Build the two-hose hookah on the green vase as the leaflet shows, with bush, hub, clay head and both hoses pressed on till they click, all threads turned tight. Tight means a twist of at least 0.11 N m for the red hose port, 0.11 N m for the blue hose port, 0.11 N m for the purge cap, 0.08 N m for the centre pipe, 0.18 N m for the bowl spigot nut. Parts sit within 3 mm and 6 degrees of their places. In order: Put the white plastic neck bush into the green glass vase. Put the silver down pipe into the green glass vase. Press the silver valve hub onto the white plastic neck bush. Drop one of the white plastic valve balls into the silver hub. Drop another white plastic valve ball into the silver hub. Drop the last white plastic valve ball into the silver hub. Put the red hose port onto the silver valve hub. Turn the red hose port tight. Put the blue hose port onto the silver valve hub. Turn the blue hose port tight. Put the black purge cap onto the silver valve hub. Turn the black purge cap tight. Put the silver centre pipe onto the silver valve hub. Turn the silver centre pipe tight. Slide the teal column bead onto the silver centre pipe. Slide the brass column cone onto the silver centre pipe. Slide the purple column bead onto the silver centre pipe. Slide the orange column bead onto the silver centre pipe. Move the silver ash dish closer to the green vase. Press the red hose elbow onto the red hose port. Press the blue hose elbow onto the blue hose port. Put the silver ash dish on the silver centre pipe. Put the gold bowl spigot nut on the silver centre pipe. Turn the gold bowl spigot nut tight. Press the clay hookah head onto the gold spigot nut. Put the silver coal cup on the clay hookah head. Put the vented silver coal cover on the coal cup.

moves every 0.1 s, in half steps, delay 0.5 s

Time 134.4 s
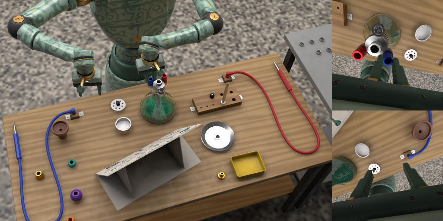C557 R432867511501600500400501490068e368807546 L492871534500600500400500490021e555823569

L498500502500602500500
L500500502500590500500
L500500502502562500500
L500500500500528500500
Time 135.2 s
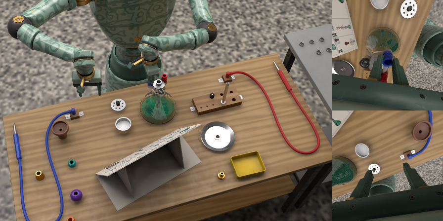C557 R432867511501600500400501490068e368807546 L492871533500600500480500598020e551836571

hold
hold
L500500500500500500510
L500500500500500500508
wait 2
L500492502
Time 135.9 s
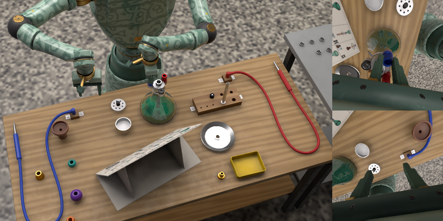C557 R432867511501600500400501490068e368807546 L492871533499600500484500599020e551837571

L500480502
L508460503500492500500e509470495
L521438506500480500500
L547442508500456500512
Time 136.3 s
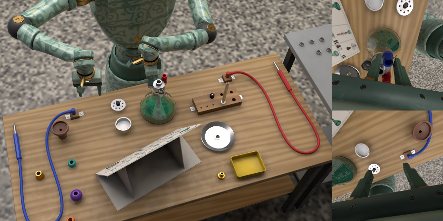C557 R432867511501600500400501490068e368807546 L492871533500600500484500599028e551837571

L578468515500426500500
L597498519500410500500
L603520520500404500500
L599536518500402500500e583506551
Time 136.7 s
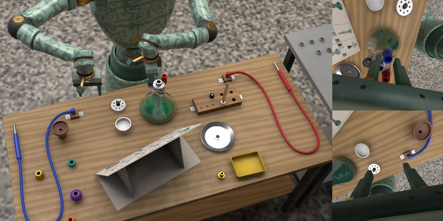C557 R432867511501600500400501490068e368807546 L493865534499600500479500598028e553829570

L593544517500404500500
L587554518500406500500
L583564516500404500500
L580568515500404500500
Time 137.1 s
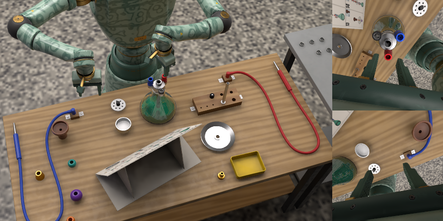C557 R432867511501600500400501490068e368807546 L510860537500600500430500571040e572822577

L578570515500406500500
L576572515500406500500
L574572515500404498500
L570572514500404498500
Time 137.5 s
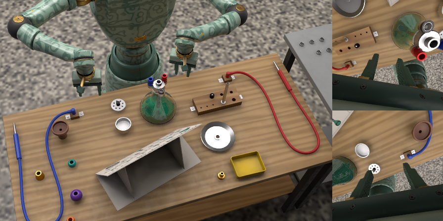C557 R432867511501600500400501490068e368807546 L531871540499600500400499504040e587826589

L564574512500406498500
L554574512500412500500
L541568509498422500500
L529554507498440498500
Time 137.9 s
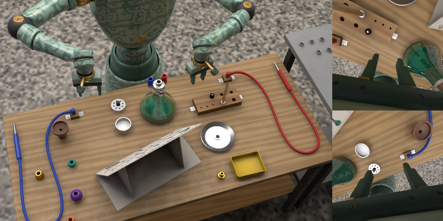C557 R432867511501600500400501490068e368807546 L548887543499600500423499436040e595831601

L513534505500462498500
L502518502500480500500
hold
L500500500
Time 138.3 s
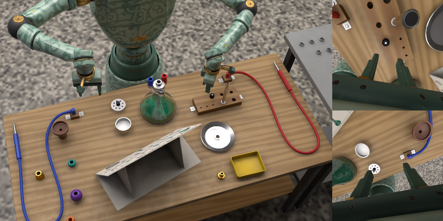C557 R432867511501600500400501490068e368807546 L560902545499600501476500403040e597835606

hold
hold
L500508500500500498500
L500518500
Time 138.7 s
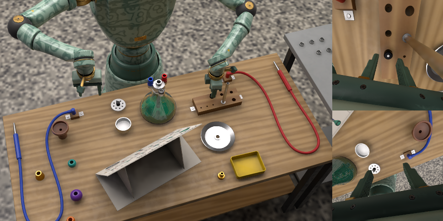C557 R432867511501600500400501490068e368807546 L564911546500600500509500400040e597839608

L500522502
L502522502
L500516500
L500508500
hold
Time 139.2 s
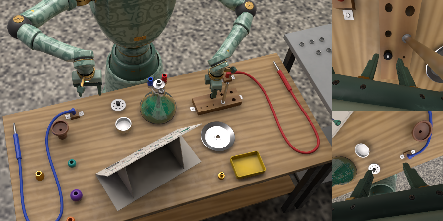C557 R432867511501600500400501490068e368807546 L564913546500600500509500400040e597840608

L500500502500498500494
hold
L500500500500500500494
hold
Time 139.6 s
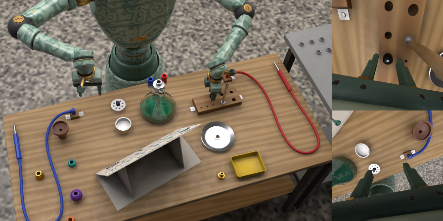C557 R432867511501600500400501490068e368807546 L564917546500600500509500400040e596842608

L500498500498500500494
hold
L498498502500500500494
hold
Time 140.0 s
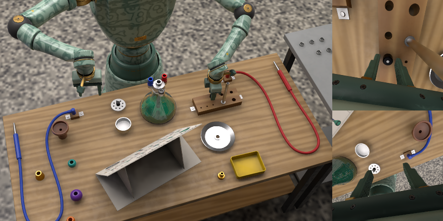C557 R432867511501600500400501490068e368807546 L564917546500600500510500401034e596842608

L500498500500500500494
L500486500
L496470500500496500500
L483448494500476500500
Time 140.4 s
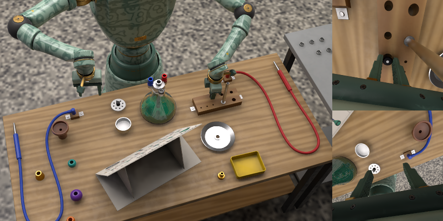C557 R432867511501600500400501490068e368807546 L564917546500600499510499401021e596842608

L466430488500454500500
L445416480500430500500
L430408474500412500500
L422406471500404500500
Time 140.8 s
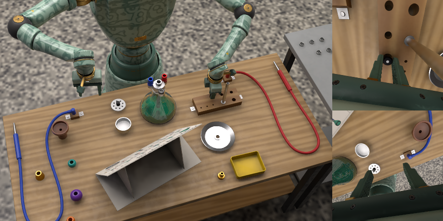C557 R432867511501600500400501490068e368807546 L564915546500600500511500401021e597840608

L420408469500400500500
L420410469500400500500
L418414470500400500500
L414418468498398502500
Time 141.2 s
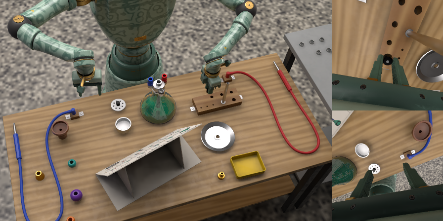C557 R432867511501600500400501490068e368807546 L555899542500600499551499414021e595831600

L411426466498398502500
L405440465498400500500
L401456462498400500500
L409482467498410500500
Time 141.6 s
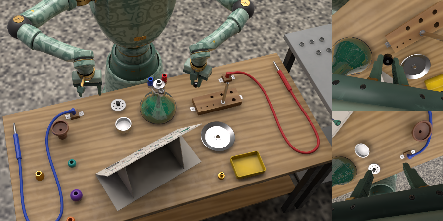C557 R432867511500600500400500490068e368807546 L537879536501600500596499473021e585815586

L426506473496426500500
L456522483496452500500
L483528494498478502500
L498518500498492502500
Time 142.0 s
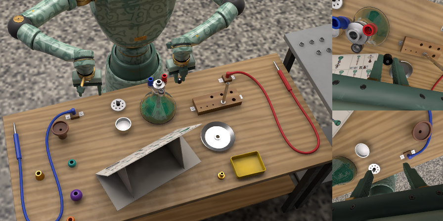C557 R432867511500600500400500490068e368807546 L517864528500600501587499548021e567800575

hold
hold
hold
L502506502502500498500
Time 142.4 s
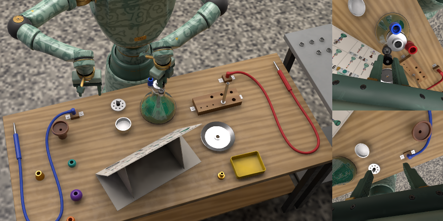C557 R432867511501600500400501490068e368807546 L503866523500600500555500583021e556799571

L502512502
L500512502
L500510502500502500500
L500508502
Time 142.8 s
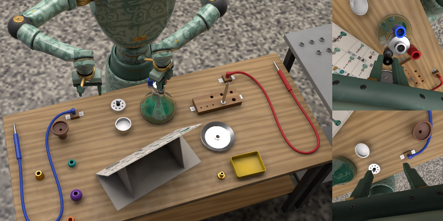C557 R432867511501600500400501490068e368807546 L503868523500600499554501584021e556799571

L500508500
L500508500
L500506502
L500504502
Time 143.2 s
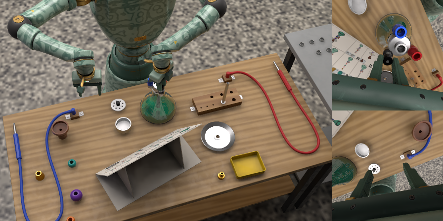C557 R432867511501600500400501490068e368807546 L503870523500600500554499584021e556800571

L500504500
hold
hold
L500506500500532500500
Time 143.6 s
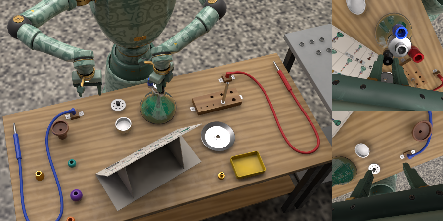C557 R432867511501600500400501490068e368807546 L503872523501600501554499584021e556801570

L500506500500568500500
L500506500500590500500
L500506500502602500500
L500506500502606500500
L500506500502608500500
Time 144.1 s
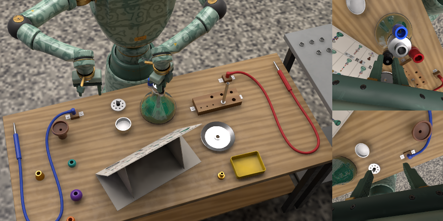C557 R432867511501600500400501490068e368807546 L503872523501600500562499578021e556802570

L500506500502608500500
L500506500502608500500
L500506500500608498500
L500506500500610498500
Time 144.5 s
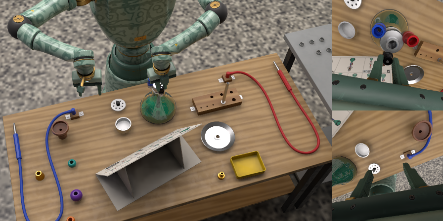C557 R432867511501600500400501490068e368807546 L503872523500600500599500516021e558809570

L500506500502608500500
L500506500502608500500
L500506500502608500500
L500506500500608500500e496540502
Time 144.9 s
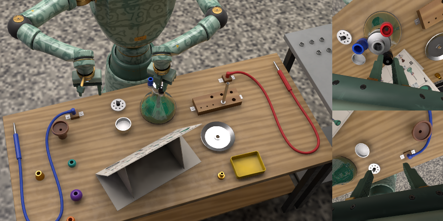C557 R432867511501600500400501490068e368807546 L503872523500600499578499438021e559816570

L500504500500608500500
L500504498500608500500
L498504498500606500500
L498504498500606498500e486536502
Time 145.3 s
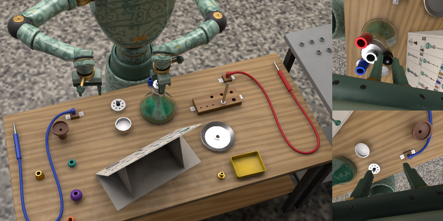C557 R432867511501600500400501490068e368807546 L503872523499600499508500400021e559822570

L498502498500608498500
L498502498502608500500
L498502498502608500500
L498502498500606500500e482534504
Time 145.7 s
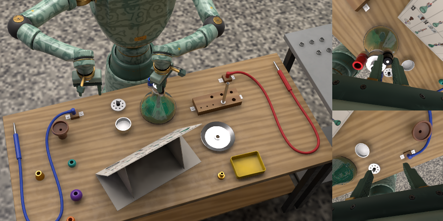C557 R432867511501600500400501490068e368807546 L503872523499600500433499426021e557829571

L498502498500596500500e488522503
L498500500500580500500
L498500500500548500500
hold
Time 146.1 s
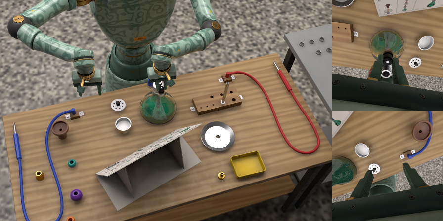C557 R432867511501600500400501490068e368807546 L504872523499600501400499499021e554835571

hold
L496500500500500500510
L496500500500500502507
L498500500
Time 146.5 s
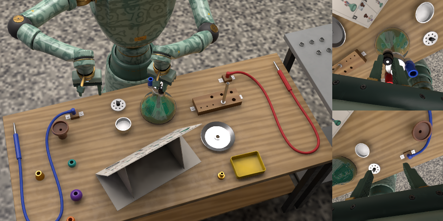C557 R432867511501600500400501490068e368807546 L504872523500600501415500553021e553839572

hold
hold
L500490500
L500482500500496498500
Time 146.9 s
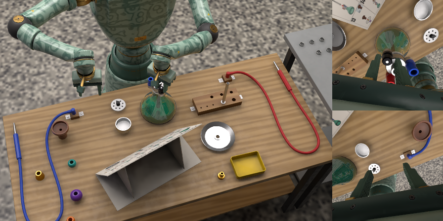C557 R432867511501600500400501490068e368807546 L503873523499600501416499554028e552839572

L500486502500468500500
L500494502498434500500
L502498502498412500500
L502498500498400500500
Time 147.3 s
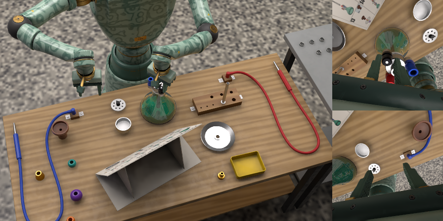C557 R432867511501600500400501490068e368807546 L503872523499600501416499554028e553839572

L500500500500394500500
L500500500500394500500
L500498502498394500500e510474499
L500498502498394502500
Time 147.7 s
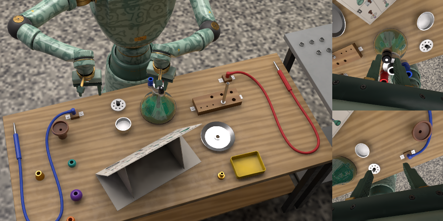C557 R432867511501600500400501490068e368807546 L503870523499600500401499513028e555833571

L500498502498394502500
L500498500500394500500
L500498502500394500500
L500498502498394500500
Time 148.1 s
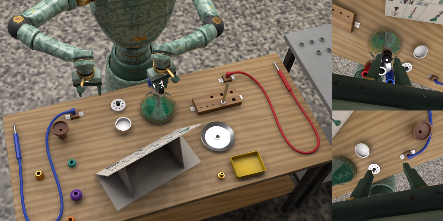C557 R432867511501600500400501490068e368807546 L503870523500600499423499436028e558826570

L502498502498394500500
L500498502500394500500
L500498500500394502500
L500498500498394500500
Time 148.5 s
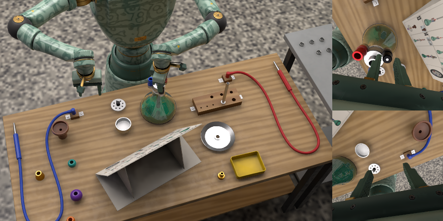C557 R432867511501600500400501490068e368807546 L503870523500600499494499400028e559819570

L500498502498394500500
L500498502498394500500
L500498502500394500500
L500498500500394502500
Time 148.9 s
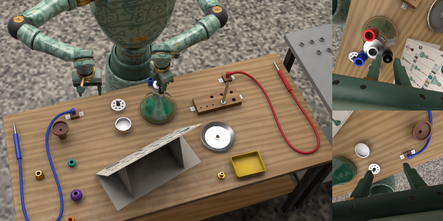C557 R432867511501600500400501490068e368807546 L503870523500600499569499428028e559811570

L500498500498394502500
L500498502498396500500
L500498502498406500500
L500500502500422500500
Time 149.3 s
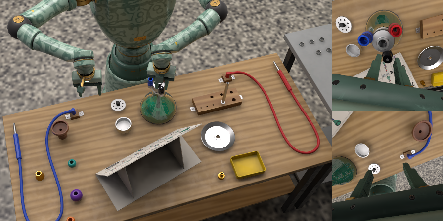C557 R432867511501600500400501490068e368807546 L503870523501600500600499501028e557803570

L500508502500454500500
L500516500
hold
L500502502500502500494
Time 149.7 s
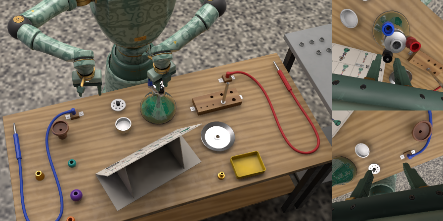C557 R432867511501600500400501490068e368807546 L503870523500600500570500571028e554797571

hold
L500500502500500500494
hold
L500500502500506500494
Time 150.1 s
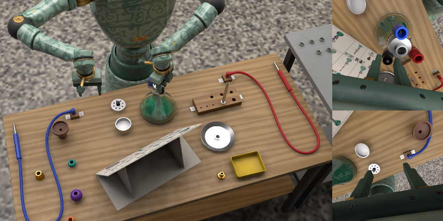C557 R432867511501600500400501490068e368807546 L503872523500600500554499584028e553796571

L500500500500534500500
L500500500500564500500
L500500502500588500500
L500500502502600500500
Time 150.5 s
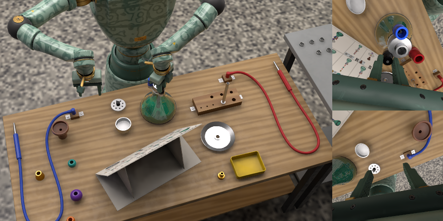C557 R432867511501600500400501490068e368807546 L503872523500600501554499584021e553796571

L500500500502606500500
L500500502502606500500
L500500502502606500500
L500500500502606500500
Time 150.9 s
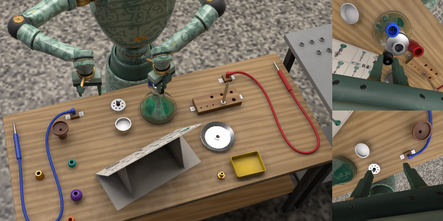C557 R432867511501600500400501490068e368807546 L503872523501600500585500553021e556800570

L500500500502606500500
L500500500500606500500
L500500500500606500500
L500500500502606500500
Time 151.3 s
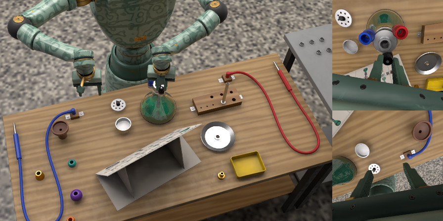C557 R432867511501600500400501490068e368807546 L503872523500600499597500474021e558808570

L500500500502606500500
L500500500500608500500
L500500500500608500500
L498500500500606500500
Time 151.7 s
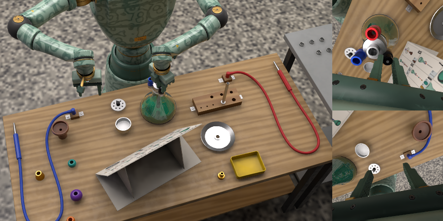C557 R432867511501600500400501490068e368807546 L503872523500600499547499412021e559815570

L498500500500606500500
L498500500502606500500
L498500500502606500500e488534503
L498500500500606500500
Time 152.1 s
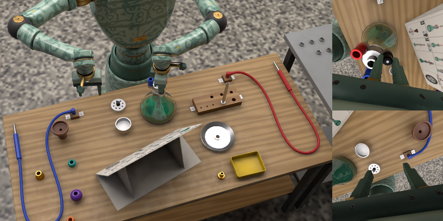C557 R432867511501600500400501490068e368807546 L503872523499600499467499406021e559822570

L498500500500606500500
L498500500500604500500
L498500500500594500500
L498500500500578500500
